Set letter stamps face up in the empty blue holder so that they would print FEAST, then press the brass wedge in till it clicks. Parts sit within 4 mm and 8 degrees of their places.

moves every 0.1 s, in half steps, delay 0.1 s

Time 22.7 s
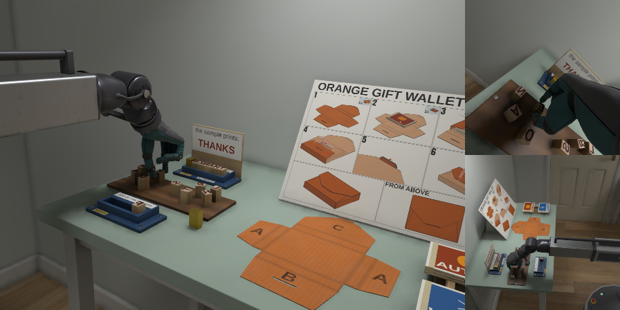C517 R460573459500600500547500588009t515529621i515569623m506536586r492532578l482532570e438524411

Rt500503501i500497500
Ri500497500
Rt500504500i500496499
Rt500505500i501495500
Rt500504499i500497500
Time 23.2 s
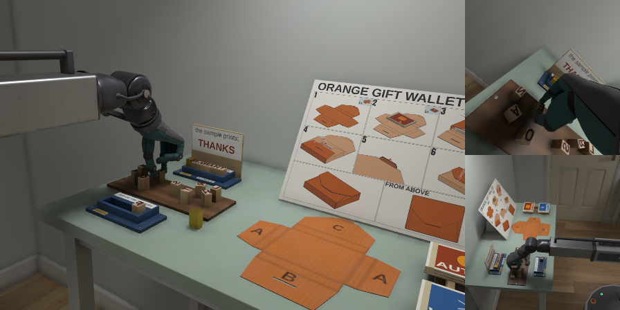C517 R460573459500600500547500588004t515532623i515565623m506536586r492532578l482532570e438524411

Rt502519492i503482495m500499497r500499497l501500498
Rt505531484i506467488m500498496r500499496l501499496
Rt506536479i508461483m500498496r500499496l502499496
R502492500t505535480m500498496r500499496l502499496
R502472500i508461482m500498496r500499496l502500496
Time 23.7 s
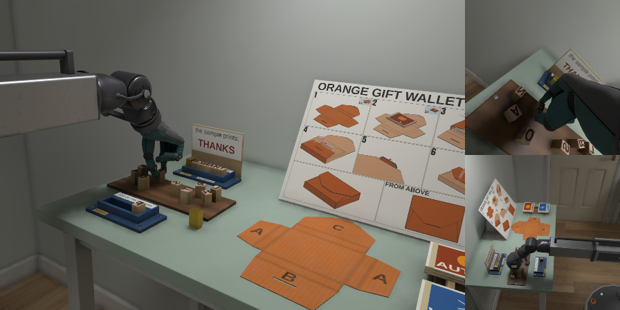C517 R460572459500600500547500588000t515535621i515564622m506534582r492531574l483531566e438523411

R500456488m500499496r500499496l501499496
R495450460500502500500m500499496r500499496l501499496
R489456427500504500500m500499496r500499496l500500497
R485474397500504500500m500499496r500499496
R483492383500504500500m501499496r500499496l500501498
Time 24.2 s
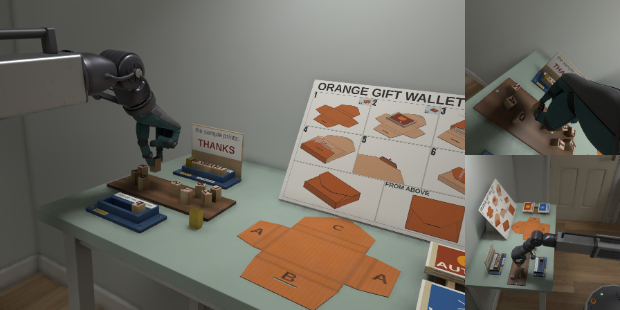C517 R458562444500600500549499587000t515535621i515564622m506532576r492529569l484530560e434515397

R484500377498506500500
R485506385m500500497r500500496l500501498
R486514399498504500500
R489522427
R495524464m500501498r500500497
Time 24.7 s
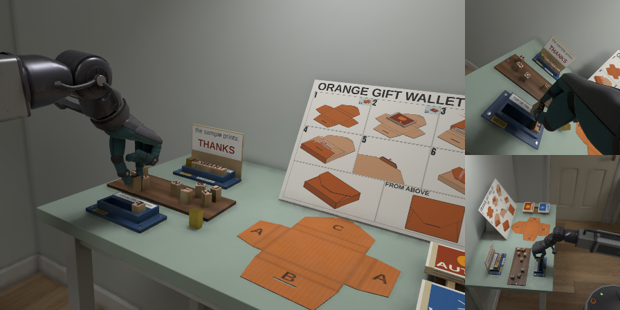C517 R455563418501600500552499585000t515535621i515564622m507532572r492529565l483531557e429516374

R501520492
R502514502
R502510502
hold
R500504500
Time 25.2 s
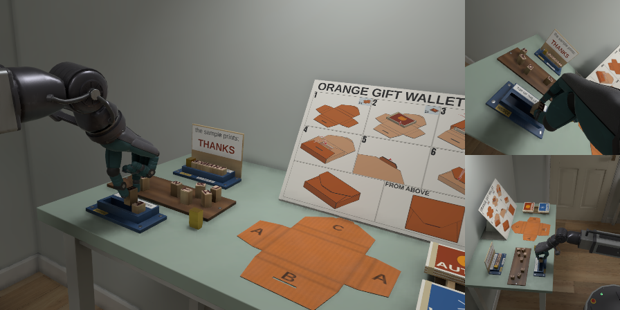C517 R455567415500600500552500585000t515535621i515564622m507533570r492529564l483531556e428519370

hold
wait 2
R502500500
R504502497
R505504495500502500500
R505508495
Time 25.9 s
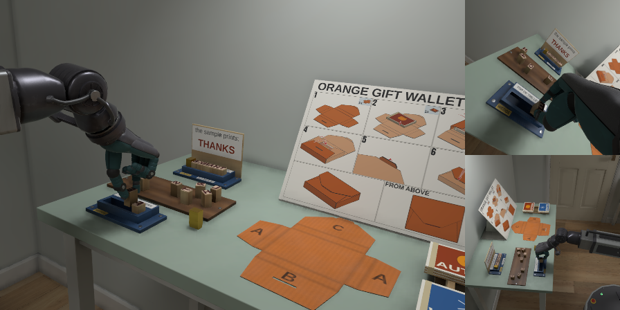C517 R455568415500600500552500585000t515535621i515564622m507533570r492529564l483531556e428520369

R502510498
R500510502
R500510502
R502512500
R502514500
